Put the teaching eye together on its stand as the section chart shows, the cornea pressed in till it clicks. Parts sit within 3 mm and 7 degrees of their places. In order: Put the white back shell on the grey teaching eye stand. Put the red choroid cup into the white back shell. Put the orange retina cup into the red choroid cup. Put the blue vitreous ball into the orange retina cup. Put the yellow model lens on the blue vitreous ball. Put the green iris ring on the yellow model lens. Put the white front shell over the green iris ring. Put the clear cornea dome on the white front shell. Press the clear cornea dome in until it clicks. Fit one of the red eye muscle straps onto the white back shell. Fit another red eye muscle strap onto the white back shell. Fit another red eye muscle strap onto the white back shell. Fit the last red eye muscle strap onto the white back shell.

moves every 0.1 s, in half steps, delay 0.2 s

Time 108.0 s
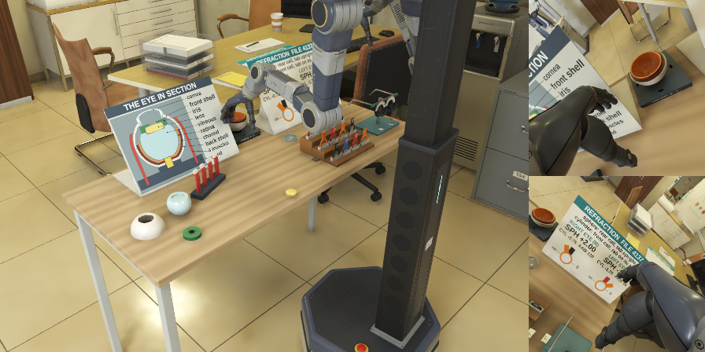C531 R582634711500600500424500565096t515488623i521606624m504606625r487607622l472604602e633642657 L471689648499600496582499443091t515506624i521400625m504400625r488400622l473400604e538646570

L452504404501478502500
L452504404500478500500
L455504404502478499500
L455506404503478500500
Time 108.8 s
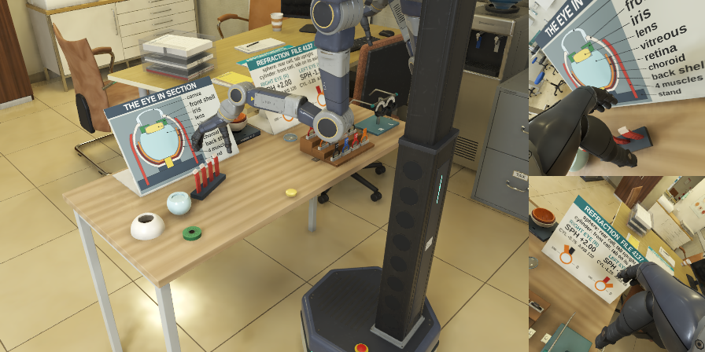C531 R582634711500600500424500565096t515488623i521606624m504606625r487607622l472604602e633642657 L451692606500600498596500473091t515506624i521400625m504400625r488400622l473400604e544647561

L455504404501478502500
L455506404501478502500
L456506406500478500500
L457506408500480500500
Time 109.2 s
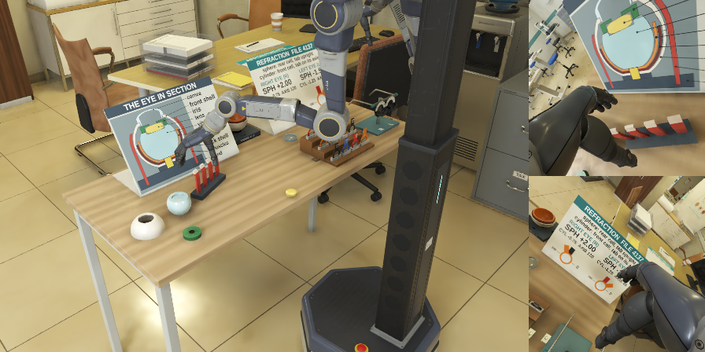C531 R582634711500600500424500565096t515488623i521606624m504606625r487607622l472604602e633642657 L440693585500600499599500489091t515506624i521400625m504400625r488400622l473400604e542647564

L460512415501480502500
L466518426501482502500
L475526446500488500500
L486530468500494500500
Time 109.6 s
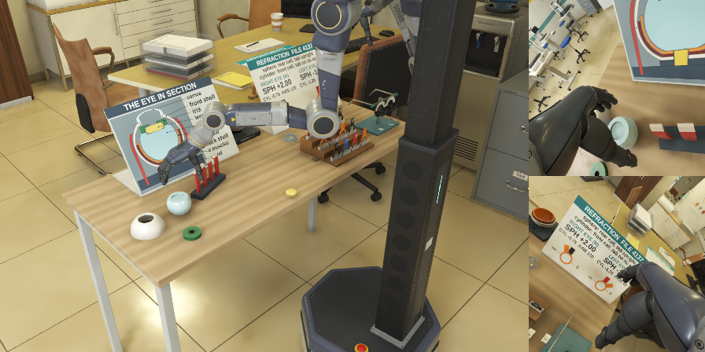C531 R582634711500600500424500565096t515488623i521606624m504606625r487607622l472604602e633642657 L432695568500600500600500503091t515506624i521400625m504400625r488400622l473400604e537646567

L495520486
L499506496
hold
hold
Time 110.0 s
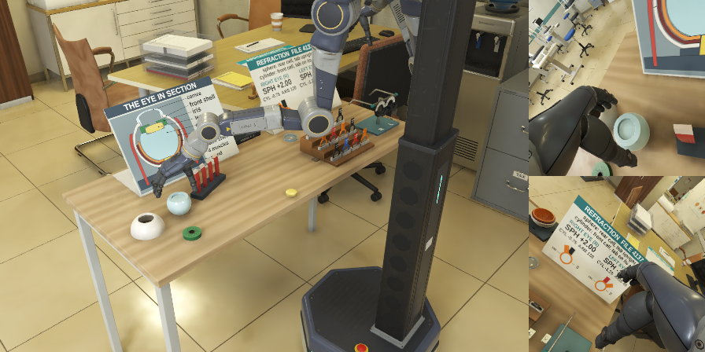C531 R582634711500600500424500565096t515488623i521606624m504606625r487607622l472604602e633642657 L429700562500600500600500507091t515506624i521400625m504400625r488400622l473400604e532646568

hold
hold
L501500502
hold
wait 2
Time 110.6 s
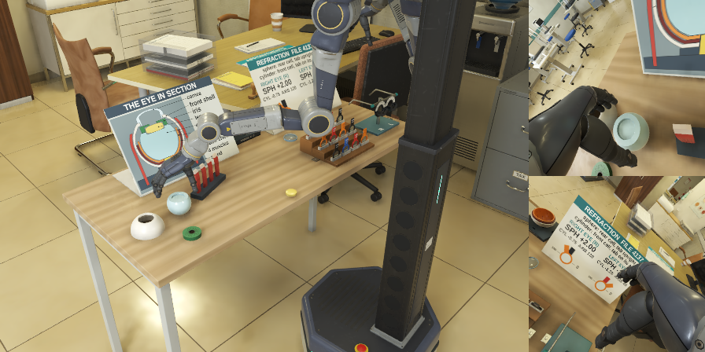C531 R582634711500600500424500565096t515488623i521606624m504606625r487607622l472604602e633642657 L429701563500600500600500507091t515506624i521400625m504400625r488400622l473400604e532646568

L502516499t500499500i500503500m500501500r500504500l500504502
L502532499t500494501i500505501m500502500
L502534499t500497500m500504500l499500500
L502526499t500497500i500503500m500502500l500501500
L502514499t500492501i500505500m500502500r500501500
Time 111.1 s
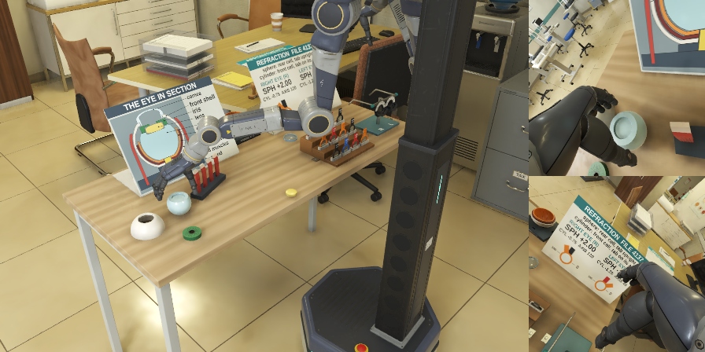C531 R582634711500600500424500565096t515488623i521606624m504606625r487607622l472604602e633642657 L429705563500600500600500507085t515503625i521404625m504401625r488403622l472403606e532646569

Lt500499500i500499500
Lt500502499i500498500
Lt500504499m500501500
Lt500499499i500503499m500504500r500504500l500512503
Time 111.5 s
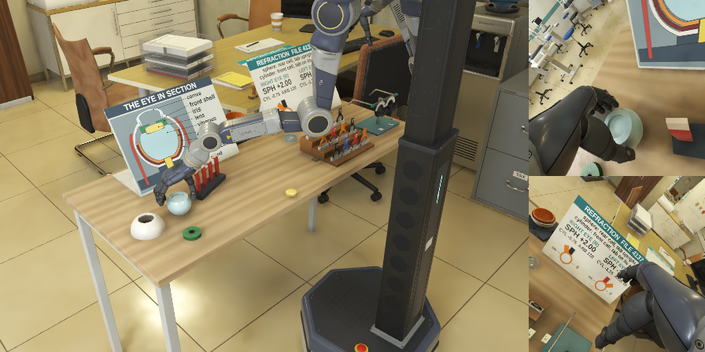C531 R582634711500600500424500565096t515488623i521606624m504606625r487607622l472604602e633642657 L429708563500600500600500507079t515499625i521406626m504404625r488404622l472404606e532646569

Lt500495500i500504500m500505500r500505500l500514503
Lt500495500i500505500m500505500r500505500l500511502
Lt500494500i500506500m500505500r500505500l500507501
Lt500495500i500505500m500505500r500505500l500506500
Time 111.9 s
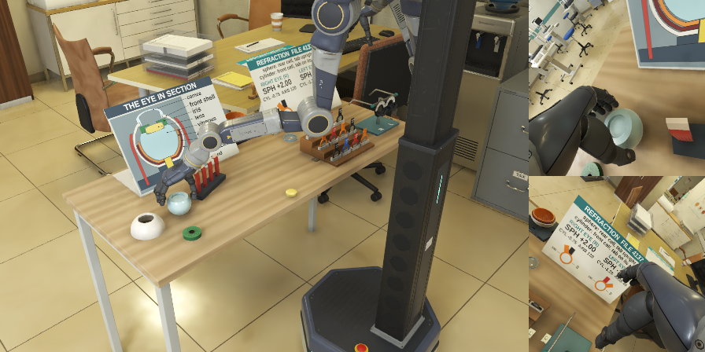C531 R582634711500600500424500565096t515488623i521606624m504606625r487607622l472604602e633642657 L429708563500600500600500507076t515499624i521408625m504407625r488408622l472414609e532646569

Lt500495500i500505500m500505500r500505500l500505500
Lt500495500i500506500m500505500r500505500l500505500
Lt500499500i500501500m500505500r500505500l500505500
Lt500496500i500502500m500501500r500504500l500494500
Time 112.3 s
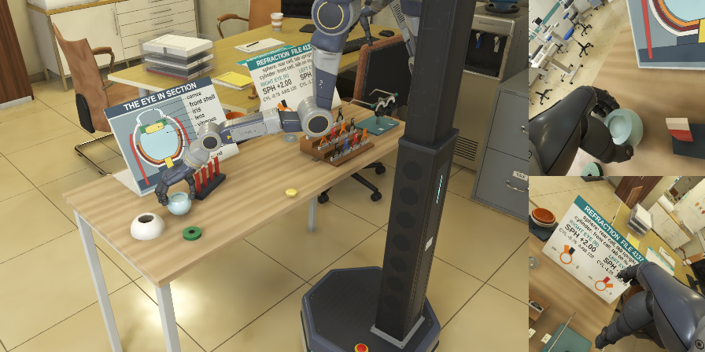C531 R582634711500600500424500565096t515488623i521606624m504606625r487607622l472604602e633642657 L429708563500600500600500507064t515493624i521414625m504414625r488415622l472423609e532646569

Lt500489500i500504500
Lt501483499i500507500m500502500
Lm500503500
Lt501484499i500510500m500506499r500502500l500501500
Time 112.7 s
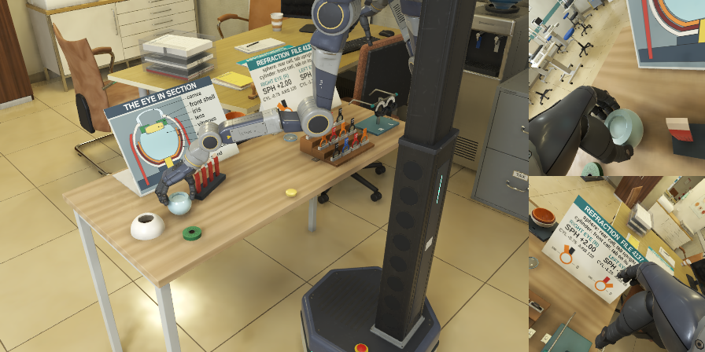C531 R582634711500600500424500565096t515488623i521606624m504606625r487607622l472604602e633642657 L429708563500600500600500507062t515492624i521415625m504414625r488419622l472419609e532646569

Lt501485499
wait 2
L502480499
L500458500
L501438504500506500500
